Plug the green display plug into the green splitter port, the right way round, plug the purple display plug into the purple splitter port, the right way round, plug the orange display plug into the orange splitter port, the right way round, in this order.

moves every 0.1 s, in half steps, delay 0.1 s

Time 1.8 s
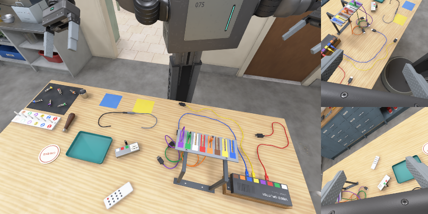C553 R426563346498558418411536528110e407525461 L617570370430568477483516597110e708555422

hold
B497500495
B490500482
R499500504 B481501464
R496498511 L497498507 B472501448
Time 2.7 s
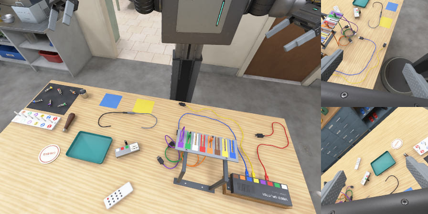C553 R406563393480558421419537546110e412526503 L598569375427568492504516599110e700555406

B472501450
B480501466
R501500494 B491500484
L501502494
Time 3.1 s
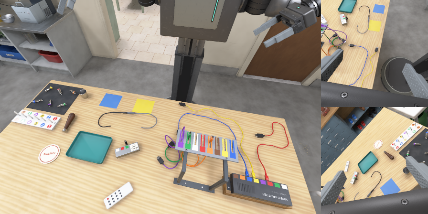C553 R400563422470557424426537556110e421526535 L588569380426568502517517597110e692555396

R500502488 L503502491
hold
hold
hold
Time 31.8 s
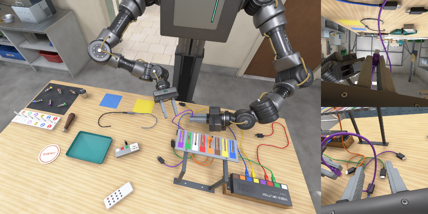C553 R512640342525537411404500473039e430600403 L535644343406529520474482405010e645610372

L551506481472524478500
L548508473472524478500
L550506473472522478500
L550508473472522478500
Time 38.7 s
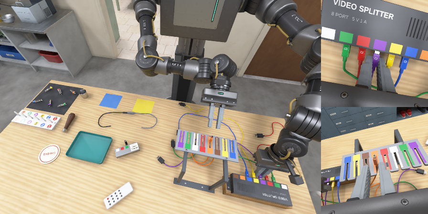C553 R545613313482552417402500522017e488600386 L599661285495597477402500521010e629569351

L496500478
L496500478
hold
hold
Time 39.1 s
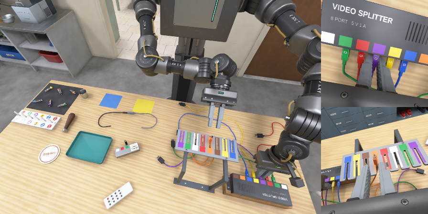C553 R545612313482552417402500522017e488600386 L599661284495597478402500521010e626569351

hold
L499500492
L500498498
L500498502
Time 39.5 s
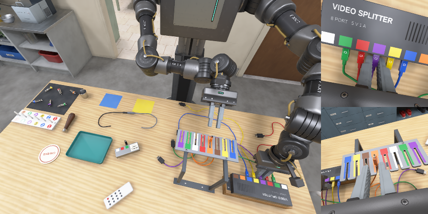C553 R545613313482552417402500522017e488600386 L599661284495597477402500521010e626569351

L501498504
L499498504
L499498504
R498498502
hold
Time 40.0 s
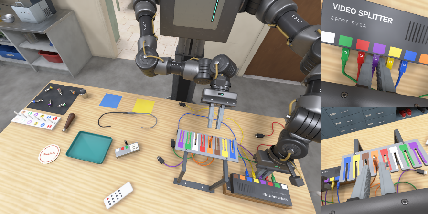C553 R545613312482552417402500522017e487600386 L599661284495597476402500521010e629569351

hold
L500500502
L500500500500500500510
L500500500500500500504
hold
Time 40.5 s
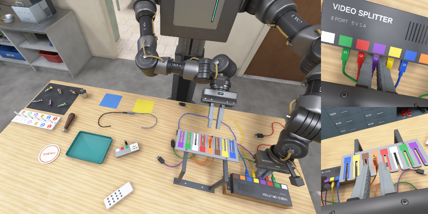C553 R545613312482552417402500522017e487600386 L599661284495597476402500521015e629569351

hold
hold
hold
hold
hold
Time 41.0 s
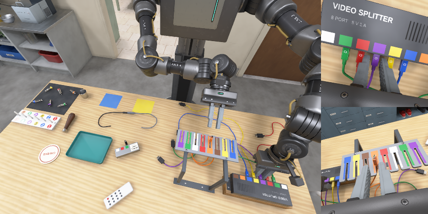C553 R545613312482552417402500522017e487600386 L599661284495597476402500521014e628569351

L500498502
L501486506
L502472514498500500500
L499458527490504504500
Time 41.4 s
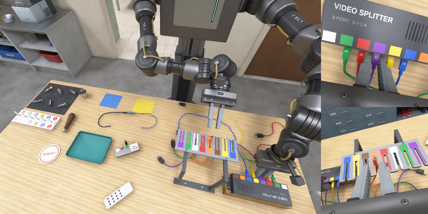C553 R545613312482552417402500522017e487600386 L599660285495597476402500521014e629569351

L496450537483510507504
L491450542475516510500
L486454545470520513504
R499504494500510498500 L484460545468520514500
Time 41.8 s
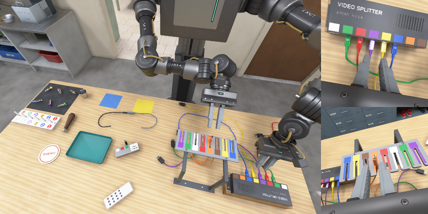C553 R545613312482552417402500522017e487600386 L598651291488593464404499528019e644563355

R496508487499518494500 L483460544468520516500
R497510482499524492500 L483460544468520516500
R497512480499524492500 L484460545468520516504e574502550
R494516477499516494500 L484458545466520514500
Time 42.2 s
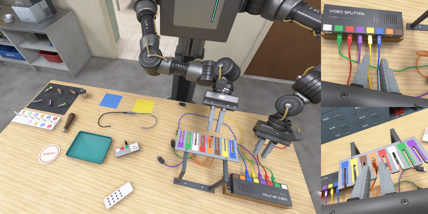C553 R545614310474553419406504533017e491598386 L595643300474581448409497541023e662563365

R489518473e526512508 L484460545468518514500
R488518476e517514507 L486466539473516511500
R493514481500500500500e511510506 L489474528481512509500
R494508487 L495486515489508506500
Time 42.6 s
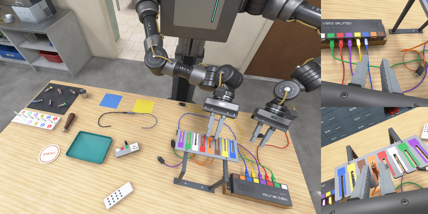C553 R543618305471553420408506538017e497600387 L592635308462567437414500552023e673565374

R497504492
R497502496 L498500500
hold
hold
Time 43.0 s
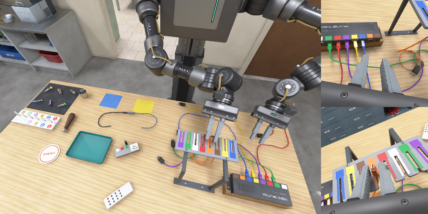C553 R543619303471553420408506538017e497600387 L592634309459564435416500554023e676566377

R500500500500500500483
hold
hold
hold
hold
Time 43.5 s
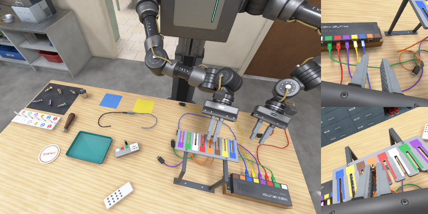C553 R543619303470553421408505538008e497600387 L592634309459564435416500554023e676566377

hold
R502496500502498514500
R506494497506498525500
R511492496507498531500
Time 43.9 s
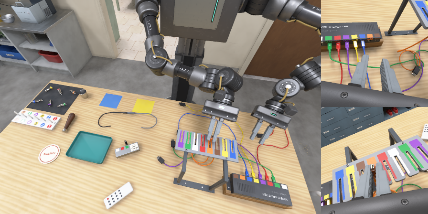C553 R543619303468553421408502539007e499599387 L592634309459564435416500554023e676566377

R515492495505496528500
R517490495502496522500
R519490495501494518500
R521490494
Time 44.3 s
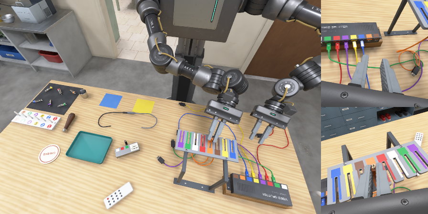C553 R543619303460551424409489540008e503596387 L591634309459564436416500554023e676566376

L506502501
R514490498
R508488499
hold
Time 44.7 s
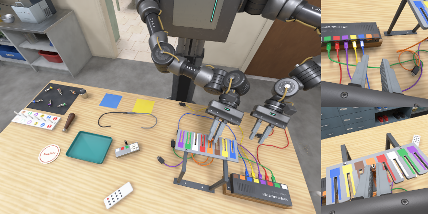C553 R543619303458550424410486540008e505596387 L591634310459564436416500554023e676566377

R508490501
R508490501 L500498500
L500498500
hold
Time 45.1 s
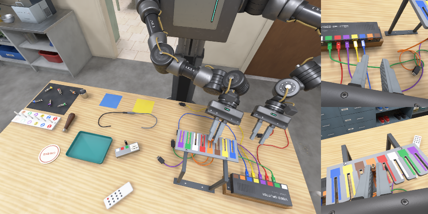C553 R543619303459550424409486539008e503596386 L592634309459564435416500554023e676566377

R514490500501496506500
R526490498502496510500
R532490496
R532490496499492508500
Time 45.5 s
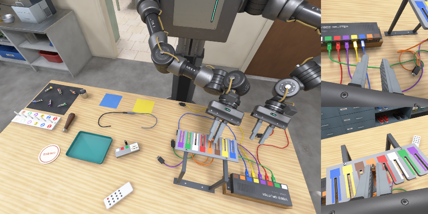C553 R543619302457550425410483541008e507595387 L591634309459564435416500554023e676566376

hold
R530490499
R516498501 L508502501
R497496505
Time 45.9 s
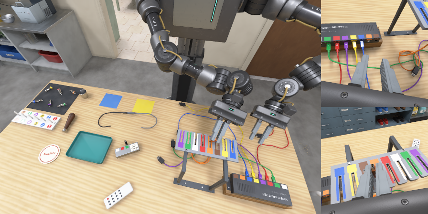C553 R546618302457548424410480538007e507594387 L592634309459564435416500554023e676566377

R489496506 L498500500
hold
hold
R502500502
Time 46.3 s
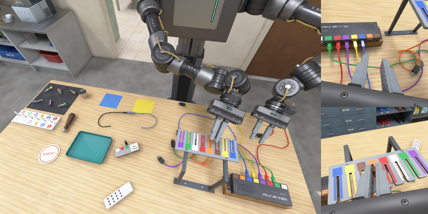C553 R544617303458549423409481537007e504595386 L592634309459564435416500554023e676566377

R498500502
L498498500
hold
hold
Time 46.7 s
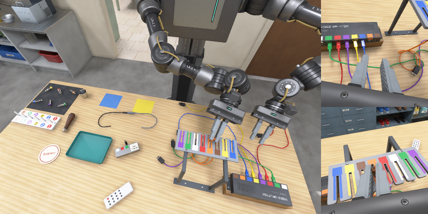C553 R544617303458549423409481537007e503595386 L592634309459564435416500554023e676566377

R502498500
hold
Re493498497
Re487496494
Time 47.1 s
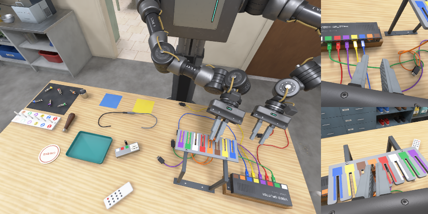C553 R544617303458549423409481537007e503595386 L591634309459564435416500554023e676566376

hold
Re486494492
R500500500 L502500502
R502498510
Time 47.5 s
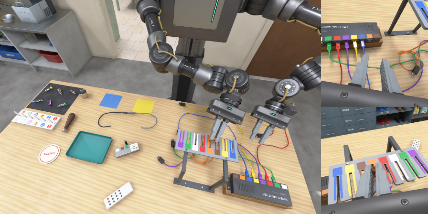C553 R544617303458548423409481537007e501594385 L591634309459564435416500554023e676566376

R507498527 L500500500
R513498551499500496500
R519500572499498492500
R522504569499492484500
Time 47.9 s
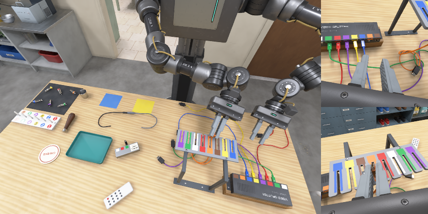C553 R546617309459549423409483537007e497595385 L592634309459564436416500554023e676566377

R525510550498488476500
R526514530499486470500 L499498506498504500500
R528514520498484466500 L496494511496510503500
R527514516498482464500 L494490521495520507500
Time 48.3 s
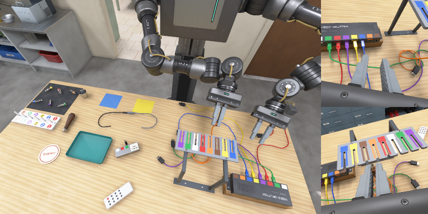C553 R550618318472553420405496531007e493599386 L591634310458564436416500554023e676566377

R529512515496482464500 L491484532494530511500
R527512518496482466500 L491482540492538514500
R527512518496482466500 L489480542492540514500
R527512518496482464500 L491480542492540512500
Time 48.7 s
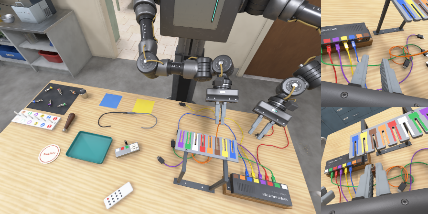C553 R556621321494555417404519519007e487608390 L590632315444559442427498568023e682567383

R525512516496482464500 L489480542492538512500
R525510516496482464500 L491480542492538514500
R527508518496482466500e489560551 L491482542492540514500
R527508518496482466500e495560556 L493482542492540514500
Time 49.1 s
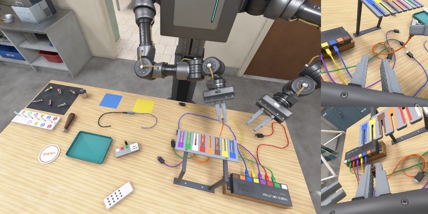C553 R561623325520552417411544506007e483622400 L588627324424549458450497587023e687567389

R527508518496482466500e500560561 L493482544492538514500
R525508518498482464500 L483486542492536514500
R526508520496482464500 L468492536492536512500
R521508517496486468500 L455504524493528509500
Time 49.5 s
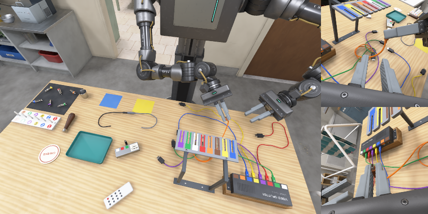C553 R567625328541543420423564495007e484633413 L586624332412540476474499596023e687568390

R515506514498488476500 L448512507
R509504507500492486500 L459514497
L477508496
R502498502500498498500
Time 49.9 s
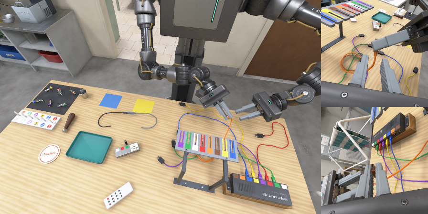C553 R570626331552536422433574489007e484636417 L578626334408537484483500599023e683570385

hold
hold
hold
L490506502508492501500
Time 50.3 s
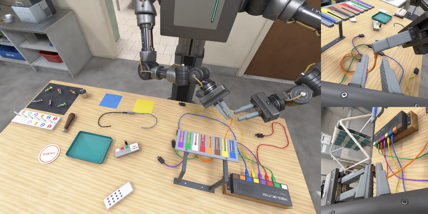C553 R570626331553535423434574489007e484636417 L577626334409537484483500599023e682570384

L480510503516484501500e492502491
L474512502514484502500
L473510499
L479508496
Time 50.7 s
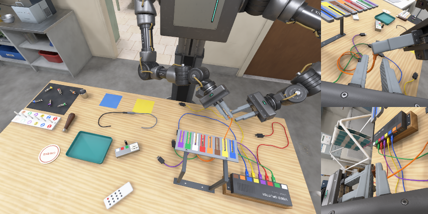C553 R570626331553535423434574489007e484636417 L574628334410538480476493597023e681571383

L485506496
L491504497
hold
hold
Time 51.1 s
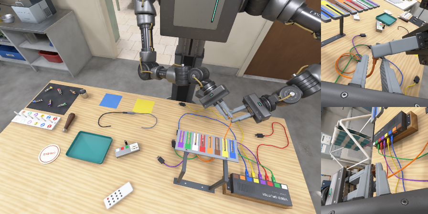C553 R570626331553535423434574489007e484636417 L571629333410538479475492596023e679572381

hold
L500500500500500500477
hold
hold
hold
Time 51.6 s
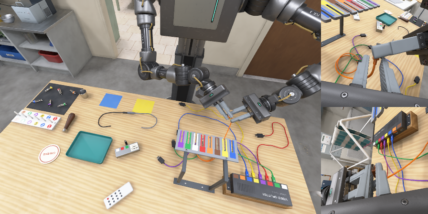C553 R570626331553535423434574489007e484636417 L571629333410538479475492596013e679572381

hold
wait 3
R498500502500500500513
hold
hold
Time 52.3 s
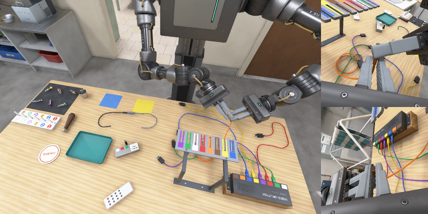C553 R570626331553535423434574489007e484636417 L571629333410538479475493596010e679572381

R500500500
hold
hold
R486492515500500500508
R464480539
